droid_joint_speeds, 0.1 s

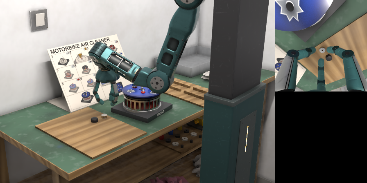R joints -22 12 105 -44 -111 -107, 431 66 884, -1 -1 -100, -37 93 0, 37, tips 0 -27 152, 24 14 153, -23 13 152. Torso joints 723. Base. Camera -730 1197 1541, 62 -70 -36, -75 -66 0

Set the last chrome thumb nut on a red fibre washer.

[-0.10, 0.07, -0.36, 0.02, 0.00, 0.47, 0.75, 0.000, 0.000, 0.000, 0.000, 0.000, 0.000, 0.000, 0.000, 0.000, 0.000, 0.000, 0.000, 0.00]
